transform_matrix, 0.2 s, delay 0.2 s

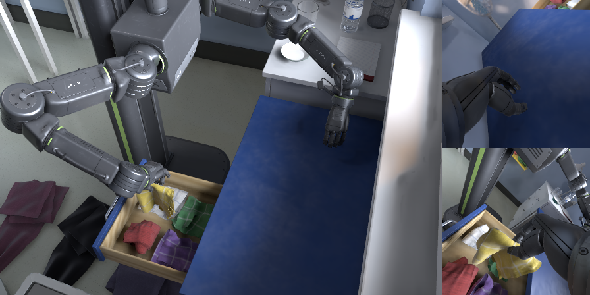R 167 -395 210, 1 5 -100, 2 100 5, 0, tips 12 26 105, 15 38 104, 5 39 105, -11 38 102, -23 74 92. L 609 -36 169, 0 5 -100, 2 100 5, 30, tips 13 -18 104, 18 -60 105, 3 -60 105, -11 -61 102, -23 -62 92. Base. Camera 606 -992 1217, -23 60 -77, 95 32 -3
right matrix: -1.000 0.019 0.006 0.167 0.019 0.998 0.052 -0.395 -0.005 0.052 -0.999 0.210; gripper: 0.000; thumb: 0.012 0.026 0.105; index: 0.015 0.038 0.104; middle: 0.005 0.039 0.105; ring: -0.011 0.038 0.102; little: -0.023 0.074 0.092
left matrix: -1.000 0.016 -0.001 0.609 0.016 0.999 0.051 -0.036 0.001 0.051 -0.999 0.169; gripper: 0.030; thumb: 0.013 -0.018 0.104; index: 0.018 -0.060 0.105; middle: 0.003 -0.060 0.105; ring: -0.011 -0.061 0.102; little: -0.023 -0.062 0.092
base: 0.000 0.000 0.000

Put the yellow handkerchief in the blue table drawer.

right matrix: -1.000 0.018 -0.002 0.133 0.018 1.000 0.013 -0.405 0.002 0.013 -1.000 0.158; thumb: 0.015 0.051 0.095; index: 0.017 0.029 0.100; middle: 0.004 0.033 0.102; ring: -0.011 0.039 0.102
left matrix: -1.000 0.016 -0.001 0.610 0.016 0.999 0.051 -0.036 0.002 0.051 -0.999 0.168; gripper: 0.029; thumb: 0.013 -0.018 0.105; index: 0.018 -0.061 0.106; middle: 0.003 -0.061 0.105; ring: -0.010 -0.061 0.102; little: -0.023 -0.062 0.091
